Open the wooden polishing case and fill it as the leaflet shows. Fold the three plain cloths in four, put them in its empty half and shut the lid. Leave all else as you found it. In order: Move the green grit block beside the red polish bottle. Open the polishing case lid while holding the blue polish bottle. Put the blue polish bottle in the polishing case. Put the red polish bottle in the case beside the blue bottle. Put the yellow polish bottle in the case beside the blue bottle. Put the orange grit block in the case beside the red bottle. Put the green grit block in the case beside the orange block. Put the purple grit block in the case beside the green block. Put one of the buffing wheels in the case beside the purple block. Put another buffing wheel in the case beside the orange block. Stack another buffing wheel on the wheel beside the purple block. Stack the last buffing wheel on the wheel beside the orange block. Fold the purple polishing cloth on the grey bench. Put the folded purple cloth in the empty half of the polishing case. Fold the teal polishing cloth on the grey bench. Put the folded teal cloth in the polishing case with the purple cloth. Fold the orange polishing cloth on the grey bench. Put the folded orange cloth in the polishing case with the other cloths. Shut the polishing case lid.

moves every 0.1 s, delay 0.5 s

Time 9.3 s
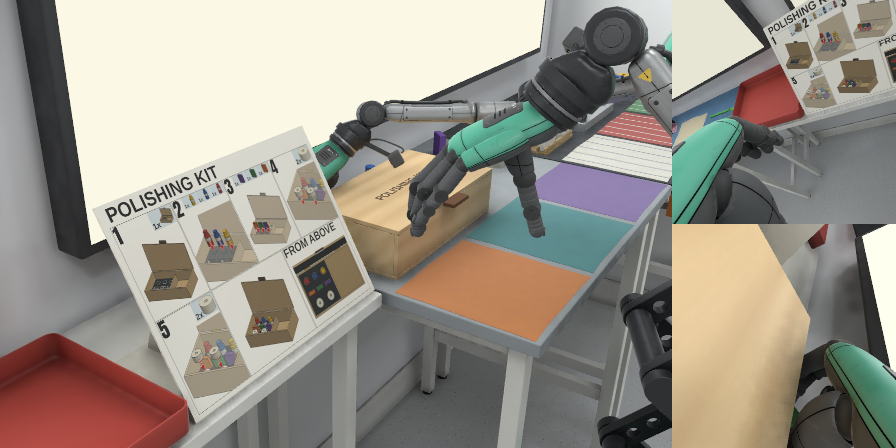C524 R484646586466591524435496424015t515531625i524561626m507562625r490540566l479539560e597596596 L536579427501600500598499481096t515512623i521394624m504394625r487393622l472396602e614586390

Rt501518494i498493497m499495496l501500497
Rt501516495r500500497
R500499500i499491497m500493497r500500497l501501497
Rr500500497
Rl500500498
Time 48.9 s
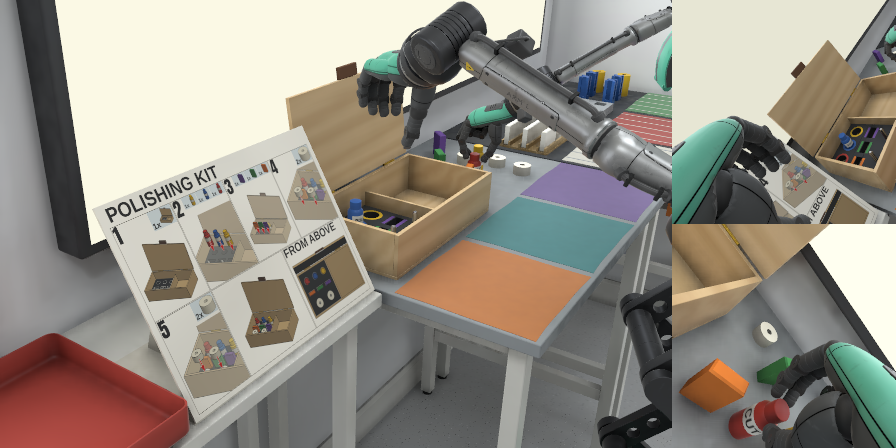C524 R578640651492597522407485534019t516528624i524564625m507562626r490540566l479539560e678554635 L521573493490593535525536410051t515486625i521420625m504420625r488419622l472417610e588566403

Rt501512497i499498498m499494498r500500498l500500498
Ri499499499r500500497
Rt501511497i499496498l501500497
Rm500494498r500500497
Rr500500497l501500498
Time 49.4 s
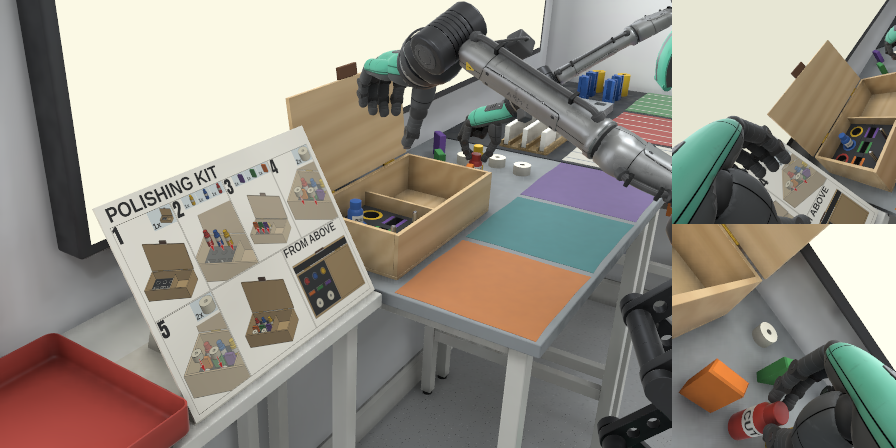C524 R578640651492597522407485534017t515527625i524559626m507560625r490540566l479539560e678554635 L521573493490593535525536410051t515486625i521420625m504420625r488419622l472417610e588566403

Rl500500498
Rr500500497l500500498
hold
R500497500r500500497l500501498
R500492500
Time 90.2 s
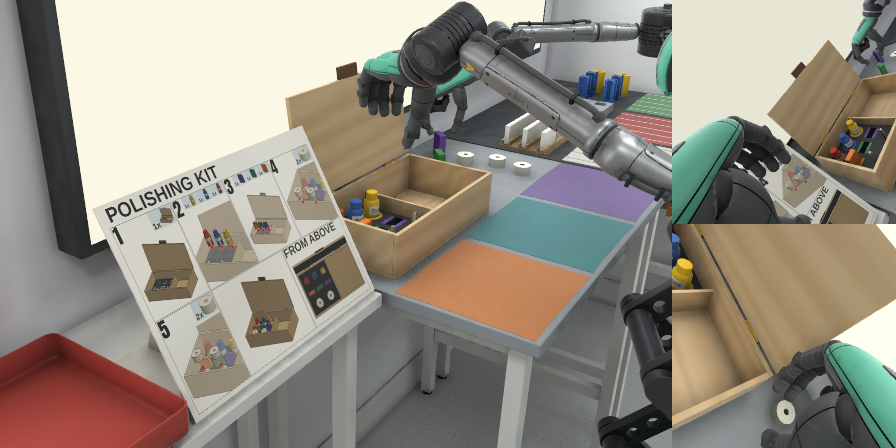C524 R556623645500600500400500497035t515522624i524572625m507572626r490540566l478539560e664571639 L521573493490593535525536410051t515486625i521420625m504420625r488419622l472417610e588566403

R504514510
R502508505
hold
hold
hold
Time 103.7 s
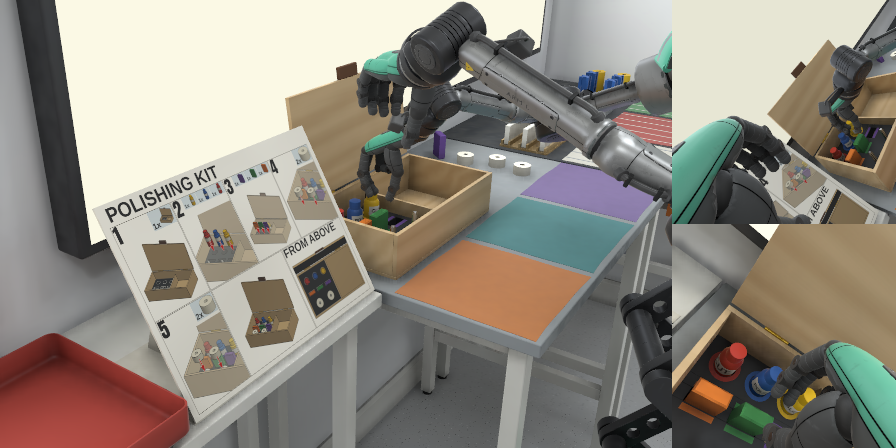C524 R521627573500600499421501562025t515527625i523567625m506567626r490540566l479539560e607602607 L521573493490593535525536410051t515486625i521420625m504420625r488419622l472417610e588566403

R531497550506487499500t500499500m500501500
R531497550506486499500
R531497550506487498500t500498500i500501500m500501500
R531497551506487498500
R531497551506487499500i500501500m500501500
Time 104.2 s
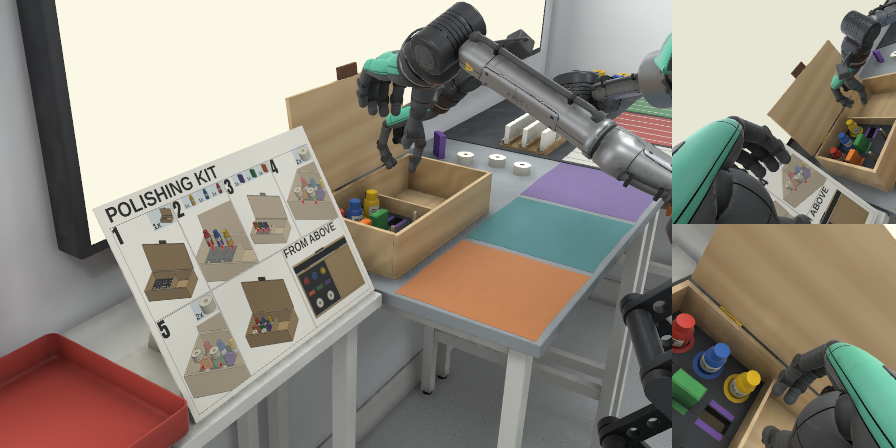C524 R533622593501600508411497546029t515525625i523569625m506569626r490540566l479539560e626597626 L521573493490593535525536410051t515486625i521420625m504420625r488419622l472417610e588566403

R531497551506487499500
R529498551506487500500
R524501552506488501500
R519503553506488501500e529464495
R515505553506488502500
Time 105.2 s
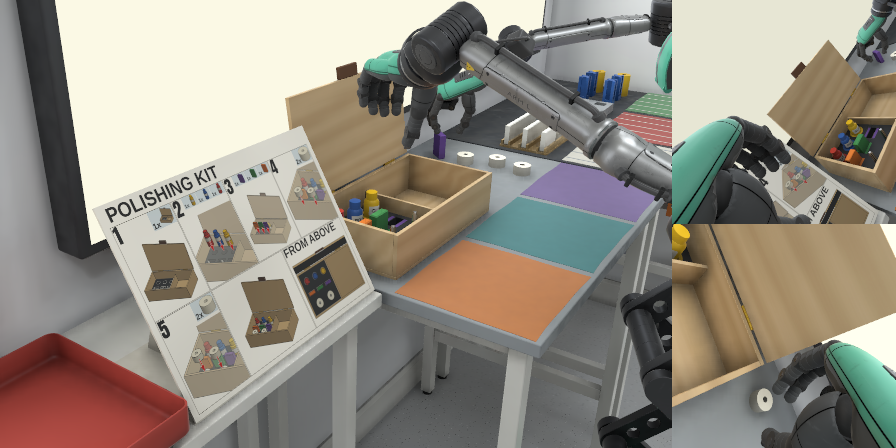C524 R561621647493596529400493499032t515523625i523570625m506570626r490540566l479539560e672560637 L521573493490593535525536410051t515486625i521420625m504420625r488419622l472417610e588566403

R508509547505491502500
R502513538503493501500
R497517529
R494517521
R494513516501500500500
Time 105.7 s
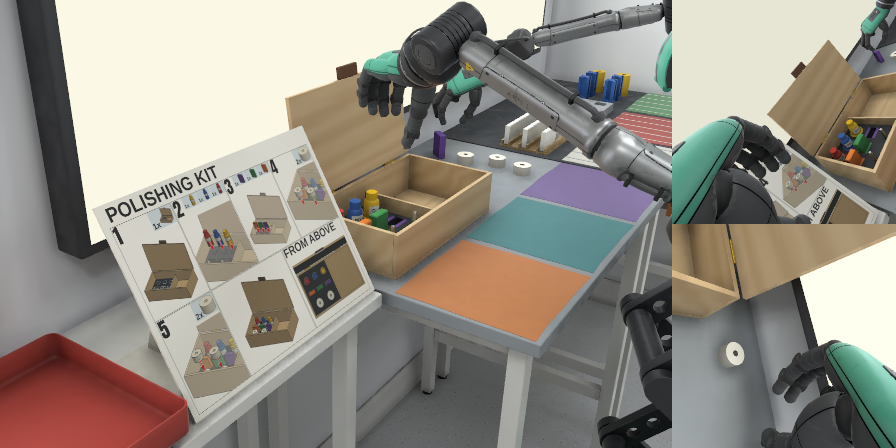C524 R567625672484592536402490482032t515523625i523570625m506570626r490540566l479539560e675558636 L521573493490593535525536410051t515486625i521420625m504420625r488419622l472417610e588566403

R496508510
hold
hold
hold
R499503501
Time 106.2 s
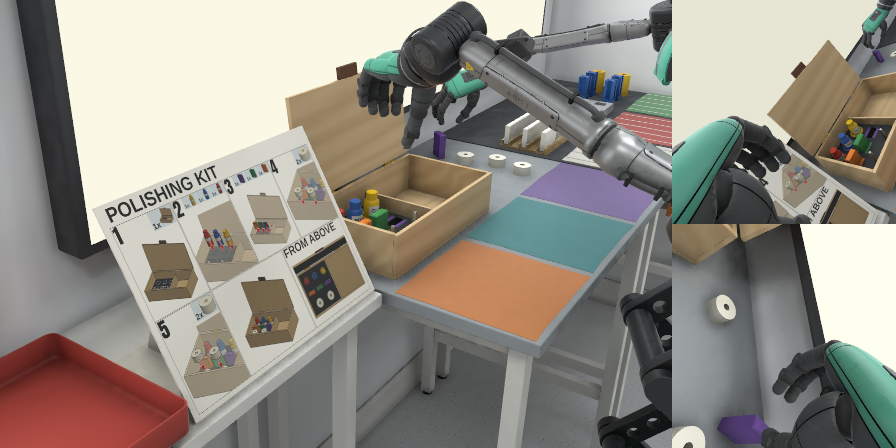C524 R566632689480590538404489474032t515523625i523570625m506570626r490540566l479539560e668568638 L521573493490593535525536410051t515486625i521420625m504420625r488419622l472417610e588566403

R498507503
R497511505
R497513506t500501500
R497515506
R497514506i500499500m500499500
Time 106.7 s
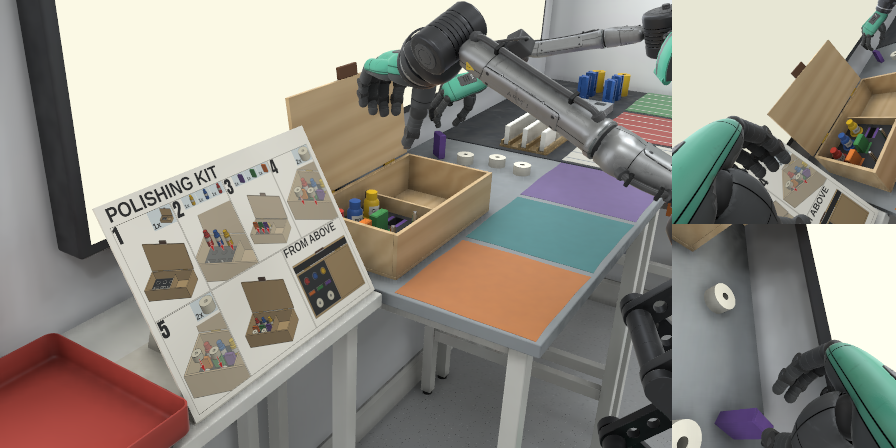C524 R566633690480590538404489474032t515523625i523570625m506570626r490540566l479539560e667569638 L521573493490593535525536410051t515486625i521420625m504420625r488419622l472417610e588566403

R497512506
R497511505t500501500
R498508504
R499506502
hold
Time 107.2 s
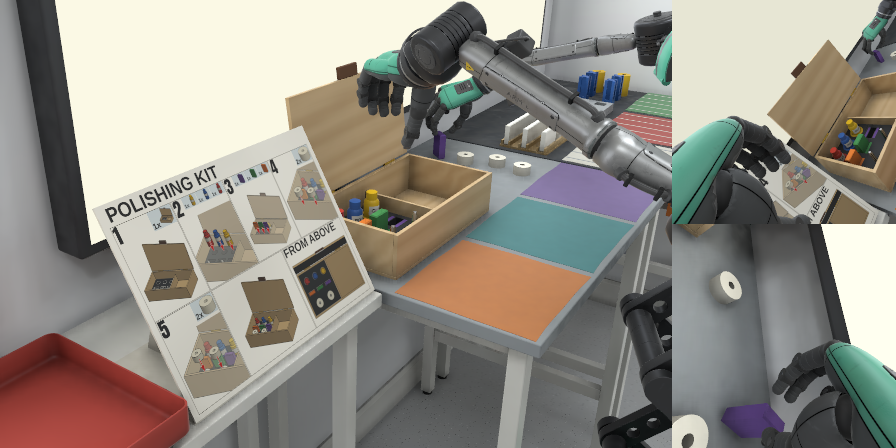C524 R564640693480590538404489474031t515524625i523570625m506570626r490540566l479539560e663574639 L521573493490593535525536410051t515486625i521420625m504420625r488419622l472417610e588566403

hold
hold
Rt500506500i500495500m500494500
hold
Ri500495500m500494500
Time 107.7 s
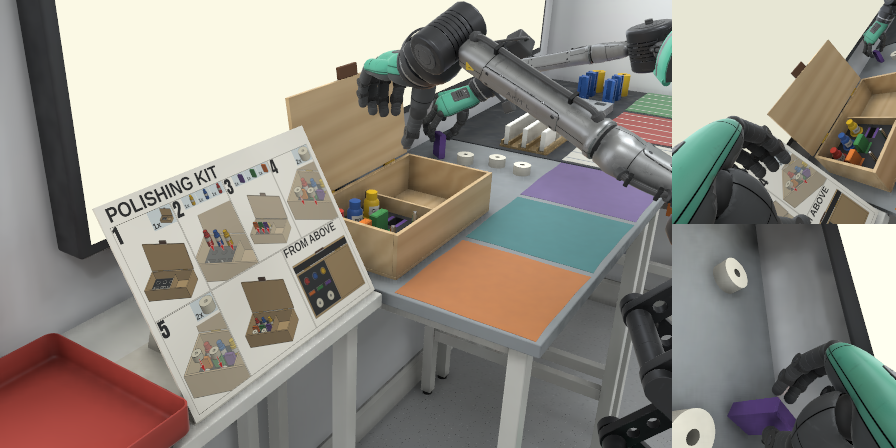C524 R563644695480590538404489474030t515525625i523569625m506569626r490540566l479539560e660577639 L521573493490593535525536410051t515486625i521420625m504420625r488419622l472417610e588566403

Rt500505500i500495500m500494500
Rt500505500i500495500m500494500
Rt500505500i500495500m500494500
Rt500500499i500495500m500499499
Rt500505498i500498499m500497498
Rt501511496i499497498m500495497r500500498l500500498
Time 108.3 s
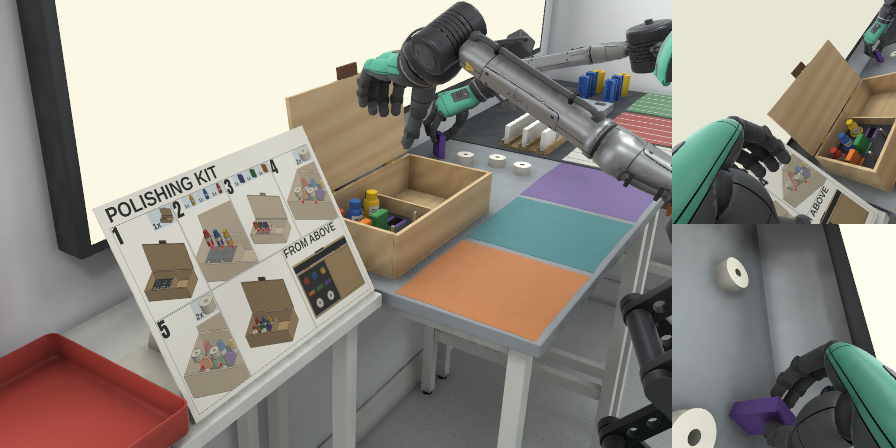C524 R564644695480590538404489474017t515531625i523564625m506562626r490540566l479539560e660576639 L521573493490593535525536410051t515486625i521420625m504420625r488419622l472417610e588566403

Rt501517495i499496498m500492497r500500497
Rt501517495i499494498l501500497
Rr500500497
Rt501515496i499493498r500500497l501500498
Rl500500498
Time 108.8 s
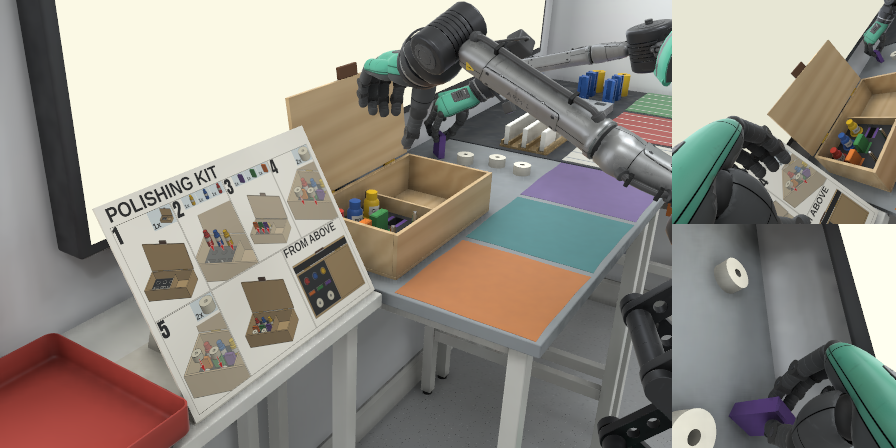C524 R564644695480590538404489474013t515532624i524560625m506560625r490540566l479539559e660576639 L521573493490593535525536410051t515486625i521420625m504420625r488419622l472417610e588566403

Rm499491496r500500497l500500498
R500499500
R501495498r500500497l500501498
R503490496
R505483494
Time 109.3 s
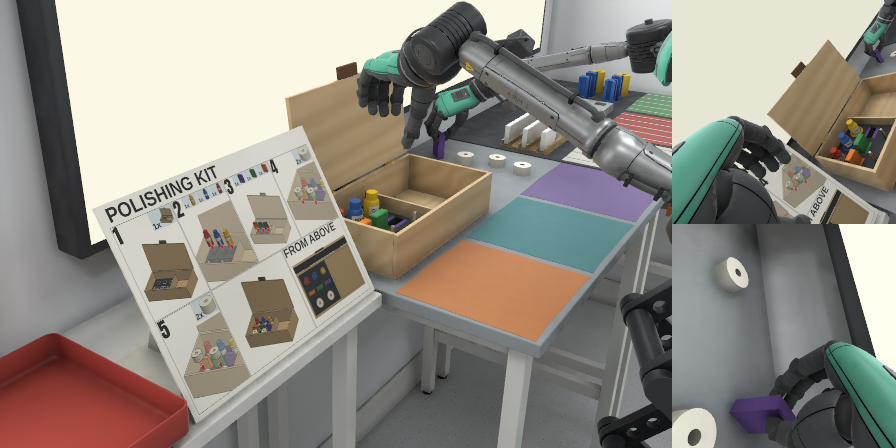C524 R564644695480590538404489474011t516534625i524560625m507560626r490540561l479539556e660576639 L521573493490593535525536410051t515486625i521420625m504420625r488419622l472417610e588566403

R506478491t501515495r499501498l500501498
R506475487500501500500
R505476481500503500500
R502478470500506499500r500502499l500501499
R499479459500509500500
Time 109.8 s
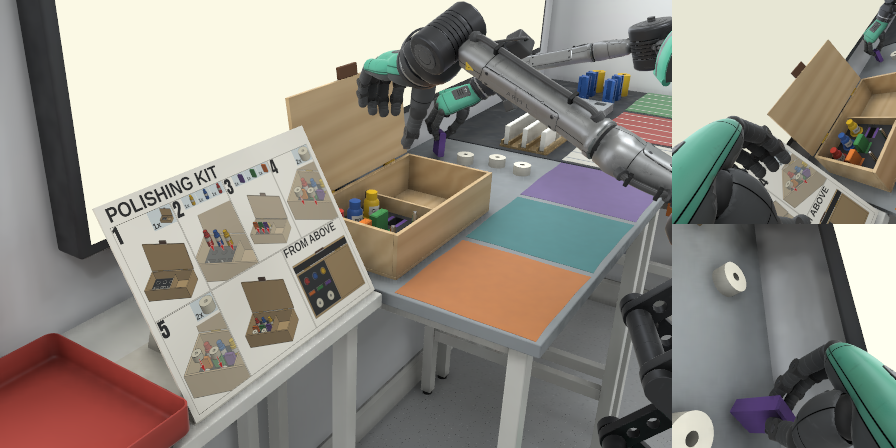C524 R564641693480590538404489474011t516534625i524560625m506559626r491540558l479540553e663574639 L521573493490593535525536410051t515486625i521420625m504420625r488419622l472417610e588566403

R497479452500510500500
R497480450499511500500e511484496
R496480450499512500500
R496480450499513501500
R496480450500513500500
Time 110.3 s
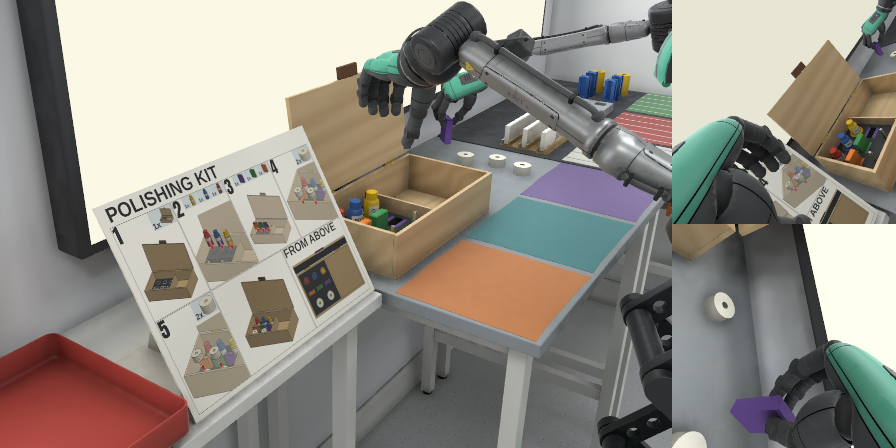C524 R566629681483590540402490481011t516534625i524560625m506559626r490542556l478542551e671563638 L521573493490593535525536410051t515486625i521420625m504420625r488419622l472417610e588566403

R494480450500513500500
R489486449500512500500
R482492448499512500500
R476497449499513500500
R473499449500514499500
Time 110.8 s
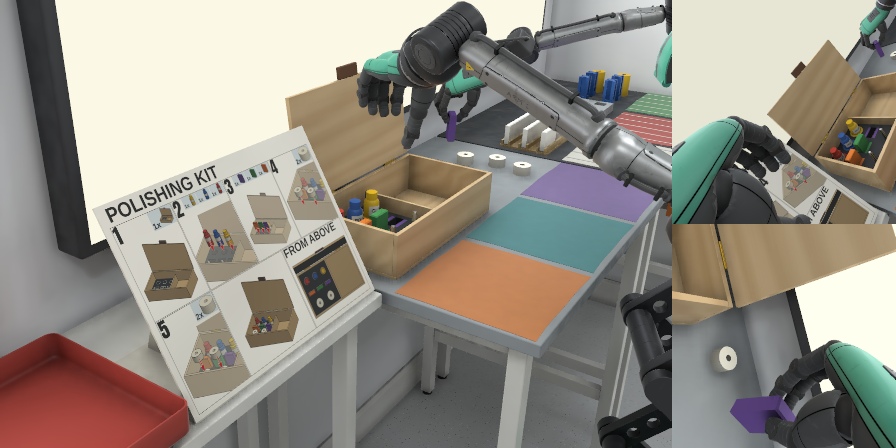C524 R564618654492590543401490503011t516534625i524560625m506559626r490543556l478542551e675558636 L521573493490593535525536410051t515486625i521420625m504420625r488419622l472417610e588566403

R473501448500514499500
R473500448500513499500
R474500448500513499500e431537474
R473500447501513499500e432527468
R473500447501513499500
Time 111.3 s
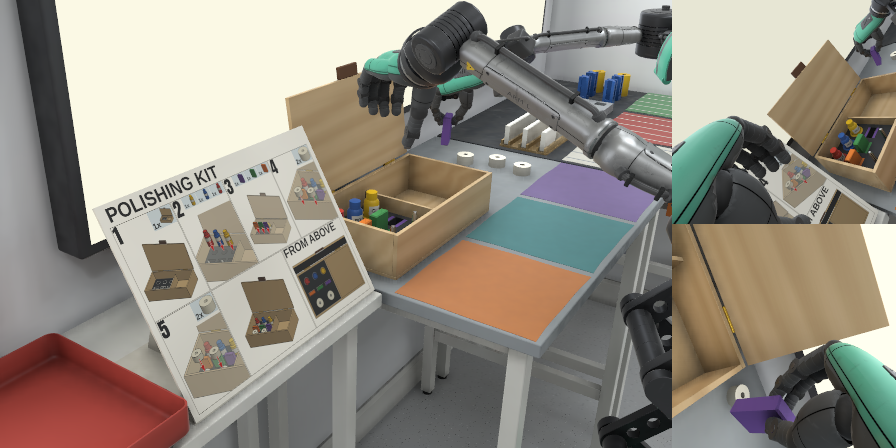C524 R556615631500590543403490522011t516534625i524560625m506559626r490543556l478542551e658576639 L521573493490593535525536410051t515486625i521420625m504420625r488419622l472417610e588566403

R473501448500512499500
R475504453500509500500
R476508459500505500500
R478511465
R479513469
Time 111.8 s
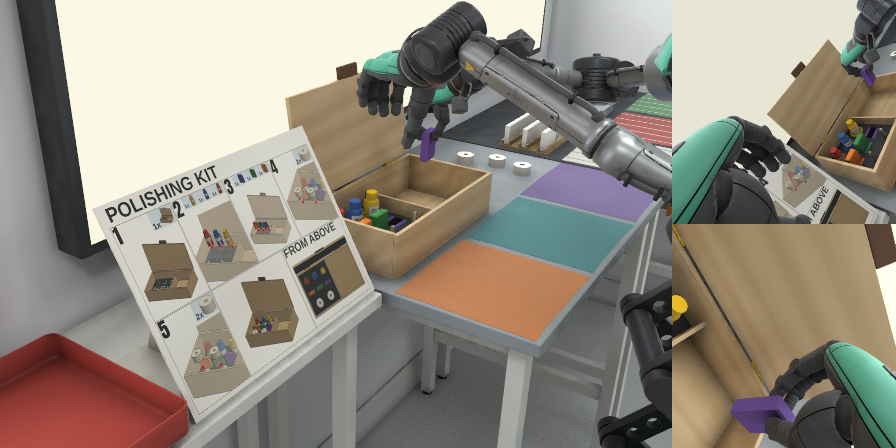C524 R541615603512590542412491546011t516534625i524560625m506559626r490543556l478542551e624594625 L521573493490593535525536410051t515486625i521420625m504420625r488419622l472417610e588566403

R483517476
R488520484
R494521492e498504494
R497520496
R499517498
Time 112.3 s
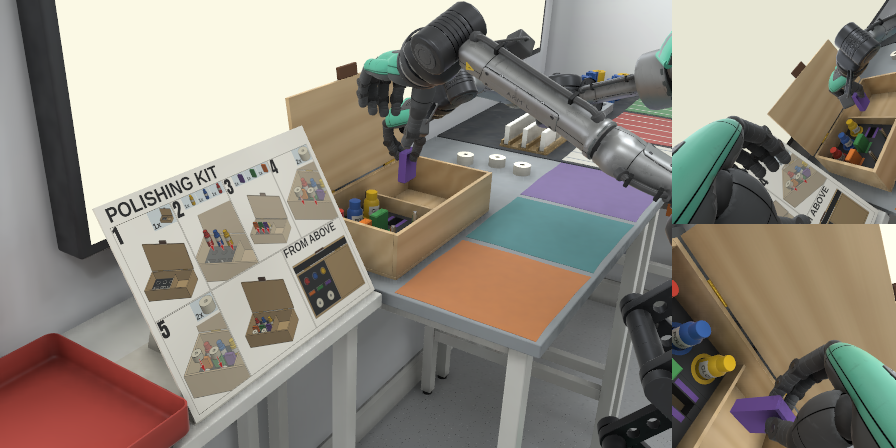C524 R529620584515590541415491552011t516534625i524560625m506559626r490543556l478542551e606598608 L521573493490593535525536410051t515486625i521420625m504420625r488419622l472417610e588566403

R500515499
R500511500
R500509500
R500505500
hold
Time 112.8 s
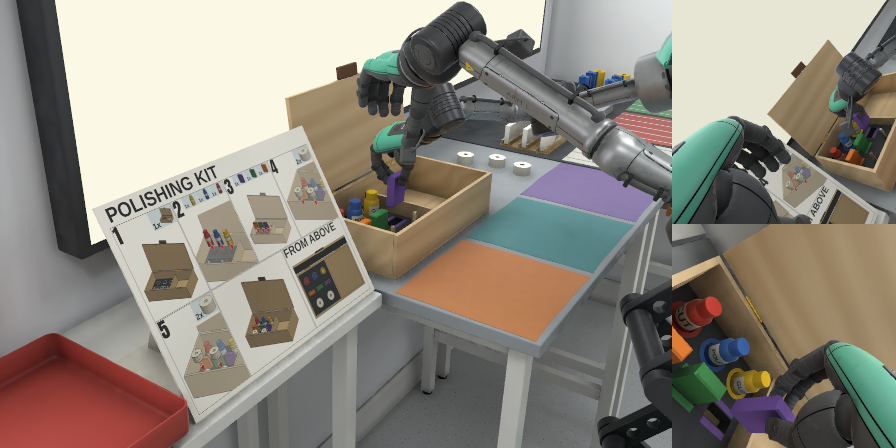C524 R527629580515590541415491551011t516534625i524560625m506559626r490543556l478542551e604601604 L521573493490593535525536410051t515486625i521420625m504420625r488419622l472417610e588566403

hold
Rm499492497
hold
hold
R500501500
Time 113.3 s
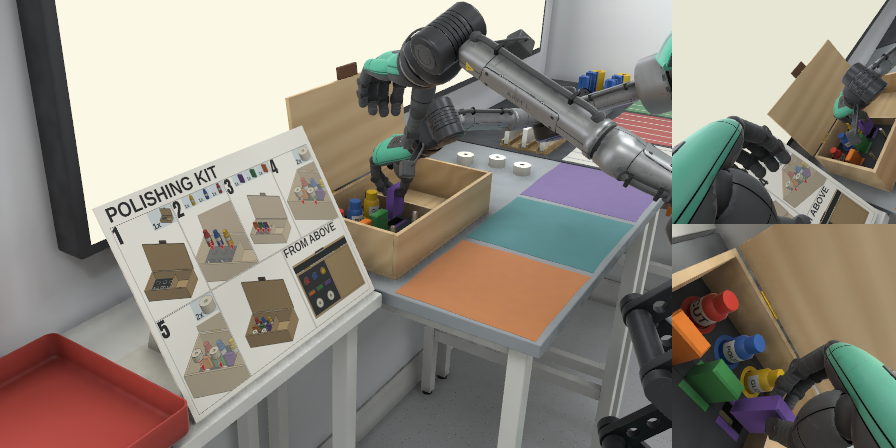C524 R527633580515590541415491551011t516534625i524560625m506559626r490543556l478542551e605602603 L521573493490593535525536410051t515486625i521420625m504420625r488419622l472417610e588566403

R500502500500501499500
R500504500499501499500
R500504500499501499500
R500504501499501499500
R500504501
R500505500
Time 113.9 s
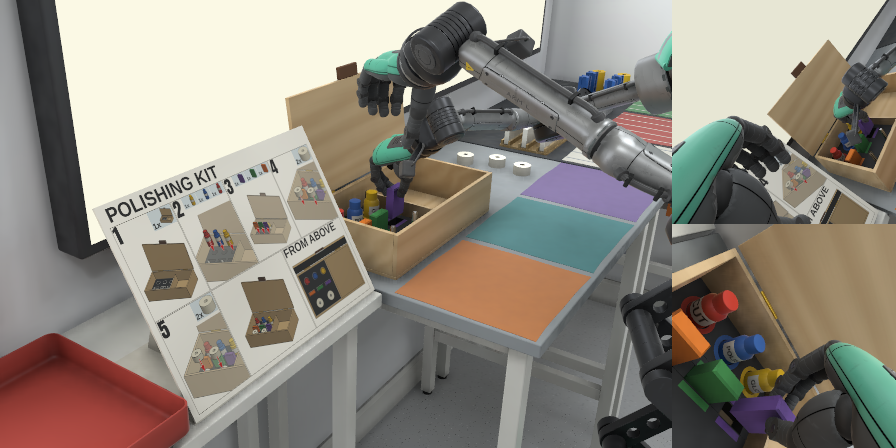C524 R527634580516590541415492552011t516534625i523560625m506559626r490543556l478542551e605602603 L521573493490593535525536410051t515486625i521420625m504420625r488419622l472417610e588566403

R500505500
R500505500
R500504500
R501503500
R500502500
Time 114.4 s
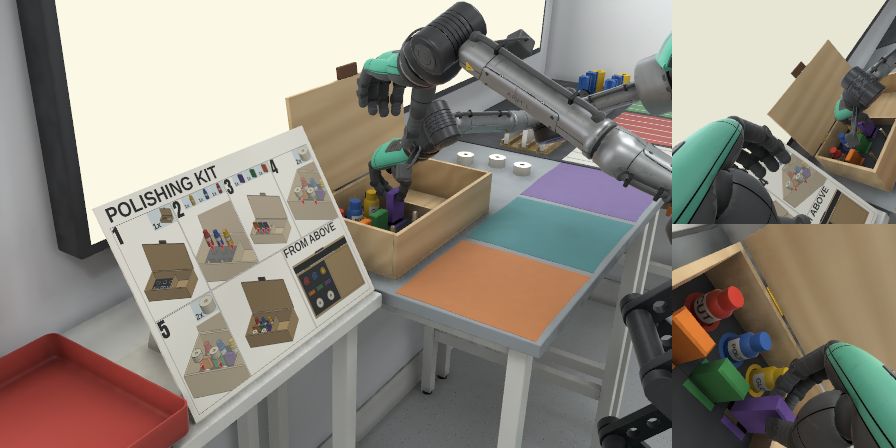C524 R527636580517590539415493553011t516534625i523560625m506559626r490543556l478542551e605603602 L521573493490593535525536410051t515486625i521420625m504420625r488419622l472417610e588566403

hold
R500500500
hold
hold
R500500500
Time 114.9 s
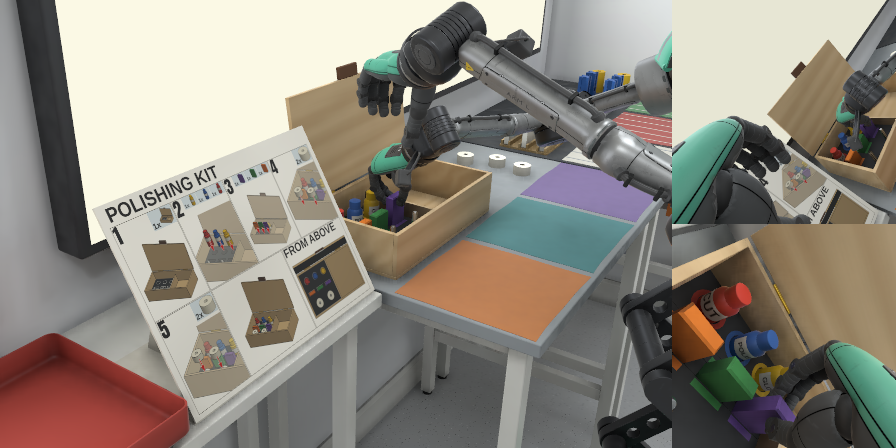C524 R527638581517590539415493553011t515534625i523560625m506559626r490543556l478542551e605604602 L521573493490593535525536410051t515486625i521420625m504420625r488419622l472417610e588566403

R500502500
R500504500t500515495m500493497
R500505500
R500505500
R501505500
R501504500
R501503500
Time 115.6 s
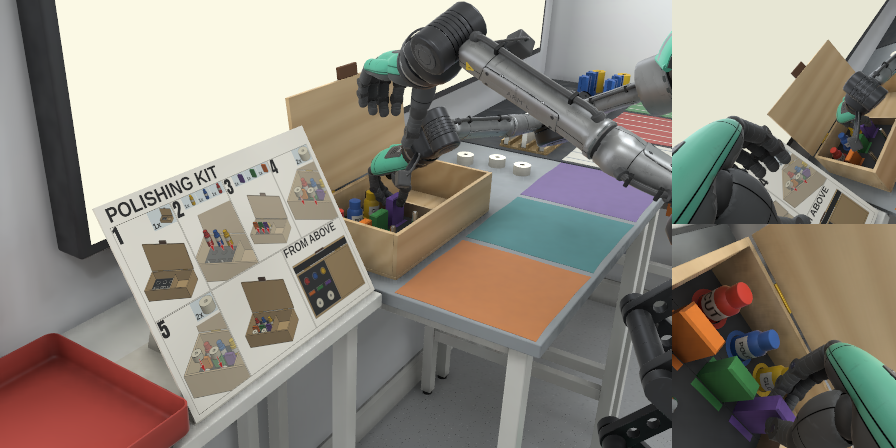C524 R527639581517590539415493553011t515534625i523560625m506559626r490543556l478542551e605604602 L521573493490593535525536410051t515486625i521420625m504420625r488419622l472417610e588566403

hold
hold
R500500500
hold
hold
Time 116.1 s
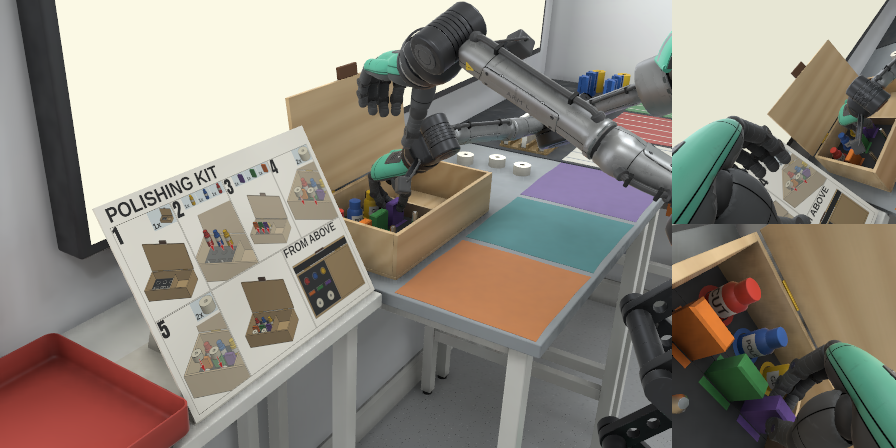C524 R527641581517590539415493553011t515534625i523560625m506560626r490543556l478542551e606605602 L521573493490593535525536410051t515486625i521420625m504420625r488419622l472417610e588566403

Rt500508498i500496499m500496499
Rt500501500i500499500m500499500
Rt500499500i500501500m500501500
Rt500499500i500502500m500502500
Rt500498500i500503500m500502500
Rt500498500i500503500m500503500
Rt500496499i500504500m500505499r500500503l500498503
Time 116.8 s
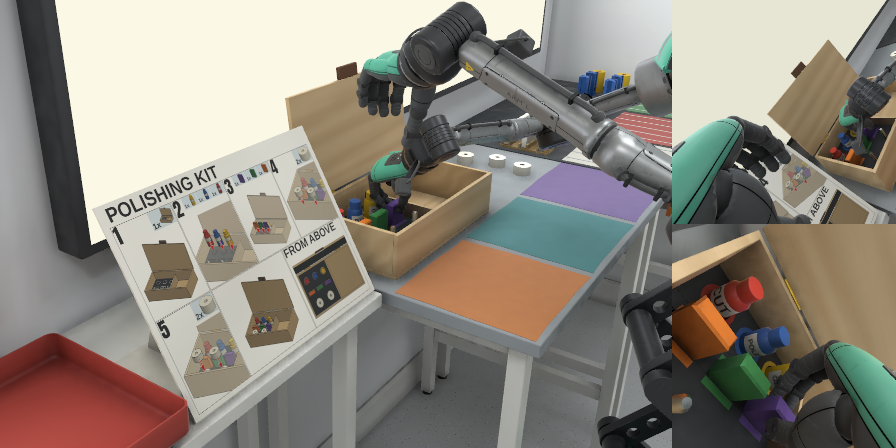C524 R527641581517590539415493553013t515532625i524561626m506560626r490543556l478542551e606605602 L521573493490593535525536410051t515486625i521420625m504420625r488419622l472417610e588566403

Ri500502500m500504499r500499504l500499503
Rm500502499r500498507l501498506
Rt500499500l500500504
Rr500500504
Rr500500502l500500502
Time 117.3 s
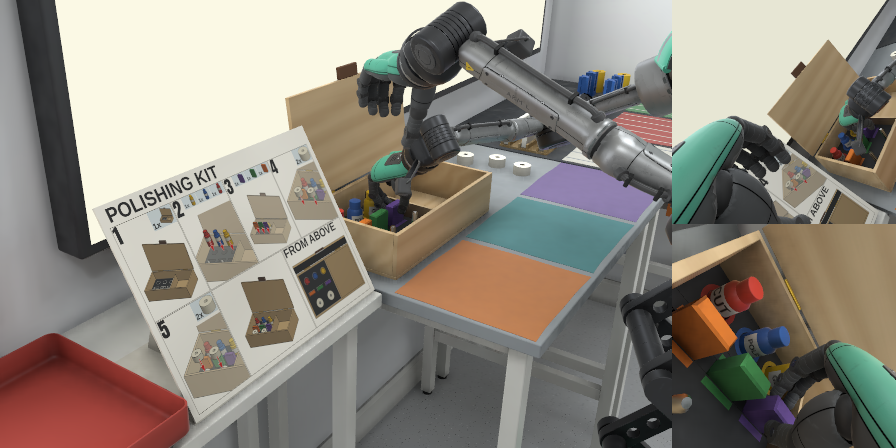C524 R527641580517590539415493553019t515530625i524564626m506564626r490543556l478542551e606605602 L521573493490593535525536410051t515486625i521420625m504420625r488419622l472417610e588566403

Rr500500502
hold
Rr500500502l501500501
R500499500r500499501
R500496500
R500493500l500499501
